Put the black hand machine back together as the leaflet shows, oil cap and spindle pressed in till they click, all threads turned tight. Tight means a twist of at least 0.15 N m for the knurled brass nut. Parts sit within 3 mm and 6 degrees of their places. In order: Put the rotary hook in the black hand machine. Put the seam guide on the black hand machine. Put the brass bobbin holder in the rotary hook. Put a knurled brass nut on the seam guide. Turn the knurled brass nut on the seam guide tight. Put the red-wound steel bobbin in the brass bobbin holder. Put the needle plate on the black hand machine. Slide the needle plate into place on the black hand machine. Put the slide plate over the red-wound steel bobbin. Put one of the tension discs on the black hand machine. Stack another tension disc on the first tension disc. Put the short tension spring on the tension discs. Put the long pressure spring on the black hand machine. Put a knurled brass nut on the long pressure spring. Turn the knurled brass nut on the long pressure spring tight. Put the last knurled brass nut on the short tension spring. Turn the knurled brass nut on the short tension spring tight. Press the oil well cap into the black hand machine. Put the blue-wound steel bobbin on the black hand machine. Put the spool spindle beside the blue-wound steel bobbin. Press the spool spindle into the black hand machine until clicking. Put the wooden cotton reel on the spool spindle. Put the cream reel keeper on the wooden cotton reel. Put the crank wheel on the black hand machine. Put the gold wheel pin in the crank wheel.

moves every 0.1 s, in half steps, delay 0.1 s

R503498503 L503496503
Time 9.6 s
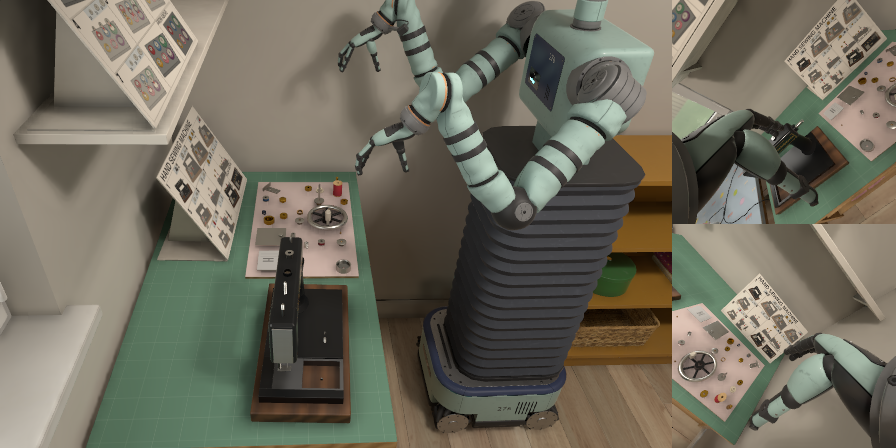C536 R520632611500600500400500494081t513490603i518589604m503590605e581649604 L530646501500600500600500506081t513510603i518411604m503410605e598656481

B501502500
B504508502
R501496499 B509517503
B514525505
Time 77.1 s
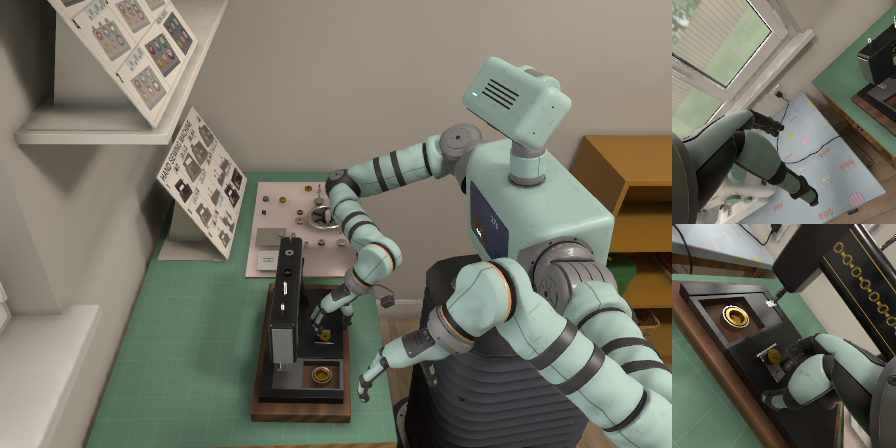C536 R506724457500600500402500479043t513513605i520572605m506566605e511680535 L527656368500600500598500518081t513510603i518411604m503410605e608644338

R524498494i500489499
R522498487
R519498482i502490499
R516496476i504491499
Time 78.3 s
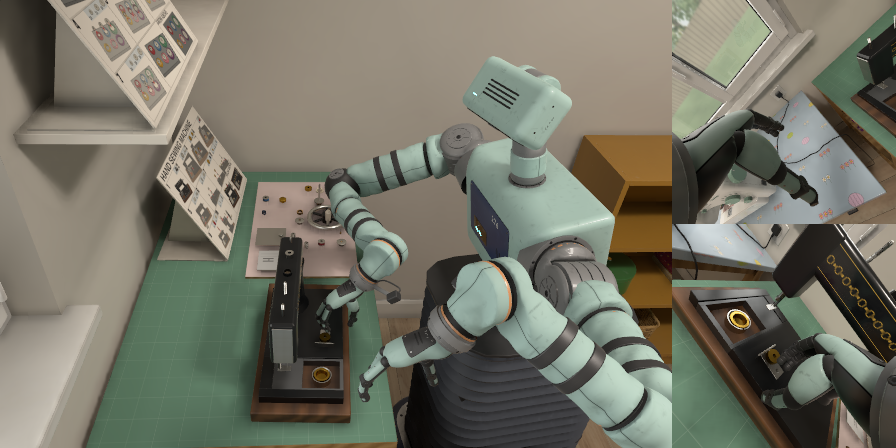C536 R508721457500600500402500479040t513513605i520565605m506566605e510679534 L527656368500600500598500518081t513510603i518411604m503410605e608644338

R479500487
R460504478e496494486
R472510486
R491514498
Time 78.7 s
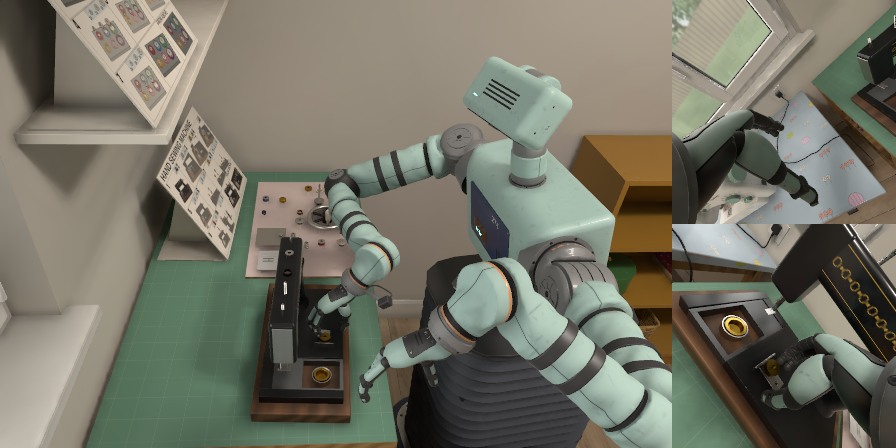C536 R503722454500600500402501479040t513513605i520565605m506566605e510679532 L527656368500600500598500518081t513510603i518411604m503410605e608644338

R506510505
R512502508
R512498513
R511498518
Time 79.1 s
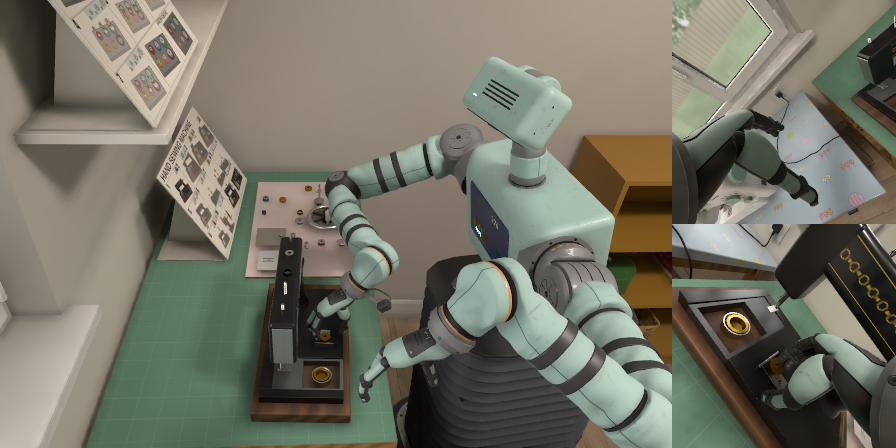C536 R504724454500600500402500479041t513513605i520569605m506566605e510680533 L527656368500600500598500518081t513510603i518411604m503410605e608644338

R512498519i500495500
R516498515
R520498510i499492500
R524498503i499490499
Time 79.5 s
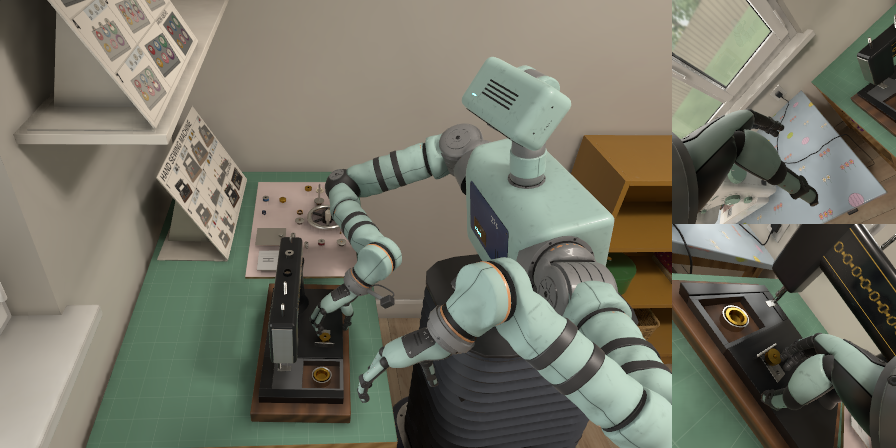C536 R506724457500600500402500479043t513513605i520571606m506566605e511680535 L527656368500600500598500518081t513510603i518411604m503410605e608644338

R524498494i500489499
R522498487i501491499
R519496482i502491499
R511496478
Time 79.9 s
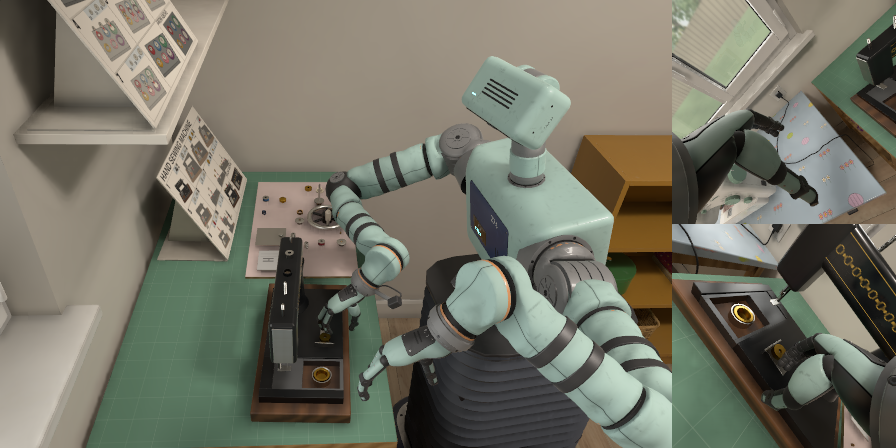C536 R510724457500600500402500479038t513513605i518561604m506566605e511681534 L527656368500600500598500518081t513510603i518411604m503410605e608645338

R510494485i502501500
R511488496i501505501
R495484512i501506501
R476482521
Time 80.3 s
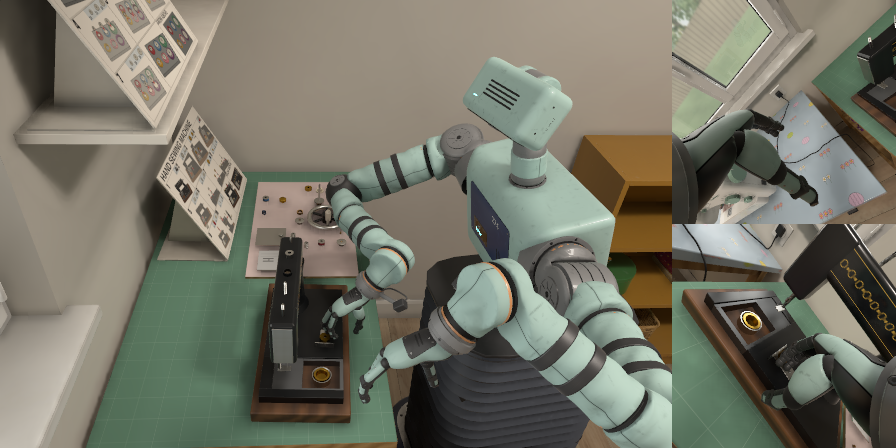C536 R511722454500600500402500479038t513513605i520562605m506565605e511681530 L527656368500600500598500518081t513510603i518411604m503410605e608644338

R462490507
R457500486
R472508486
R493514496
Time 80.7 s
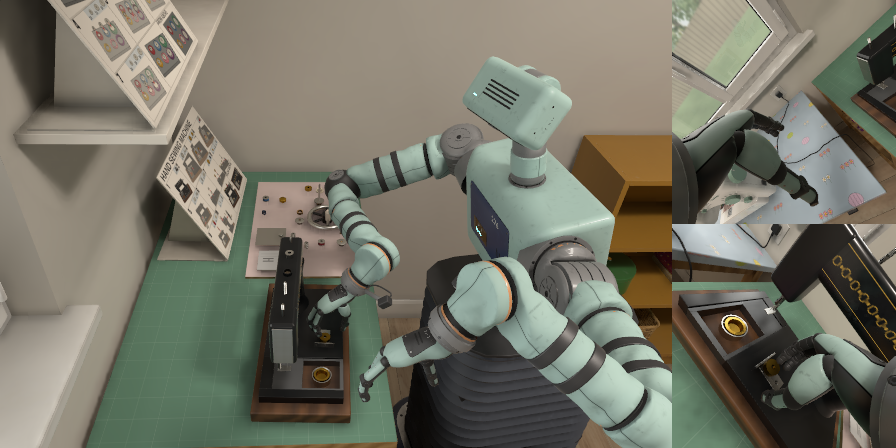C536 R503722454501600500402501479040t513513605i520565605m506566605e510679533 L527656368500600500598500518081t513510603i518411604m503410605e608644338

R507510504
R513502506
R512498513
R511498518i499498500
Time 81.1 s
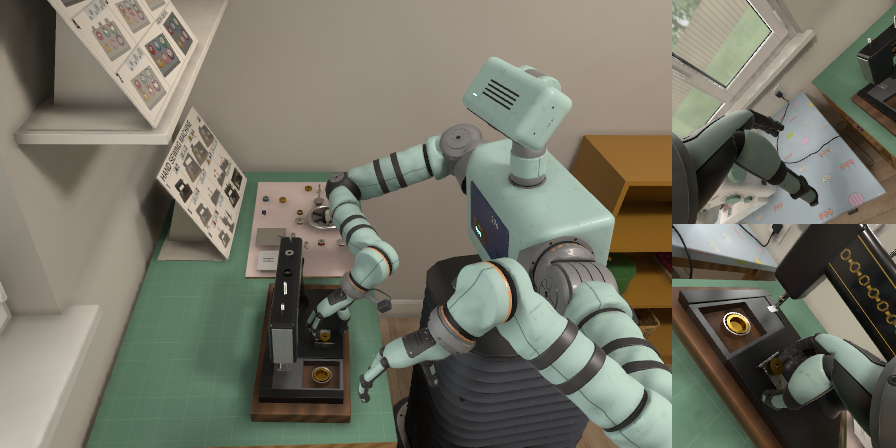C536 R504724454500600500402500479041t513513605i521569605m506566605e511681533 L527656368500600500598500518081t513510603i518411604m503410605e608644338

R512498519i499495500
R516498515i498493500
R520498510i499491500
R524498503i499490499
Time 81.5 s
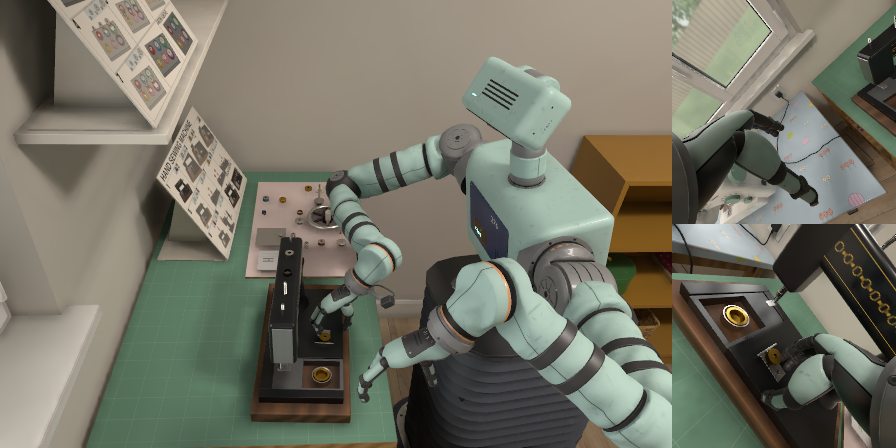C536 R506724457500600500402500479043t513513605i519571606m506566605e511681535 L527656368500600500598500518081t513510603i518411604m503410605e608644338

R524498494i500489499
R522496487
R516496482i503494500
R509496481i502499500
